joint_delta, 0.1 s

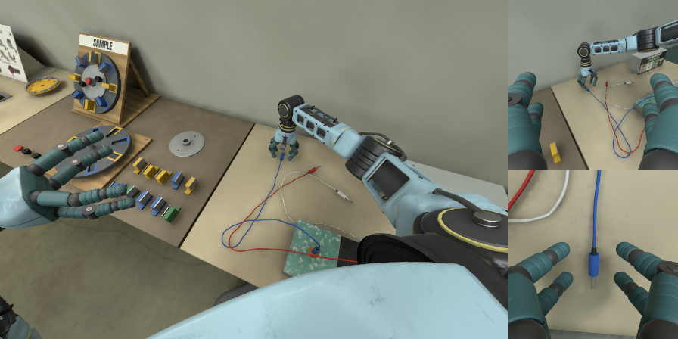R joints 53 34 -53 57 60 -87 -41, 560 -314 55, -5 3 -100, 57 82 -1, 46, tips 19 -31 131, 19 31 131, -19 32 131, -19 -31 131. L joints 4 20 22 139 -80 86 -124, 373 140 401, 30 -94 -16, -95 -30 -4, 112, tips 19 66 131, 19 -66 131, -19 -66 131, -19 66 131. Torso joints 781. Base. Camera 122 -25 651, 55 -20 -81, -34 -94 0

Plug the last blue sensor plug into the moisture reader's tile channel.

R489492500487496523500490t500505500i500495500m500495500r500505500 B500500500
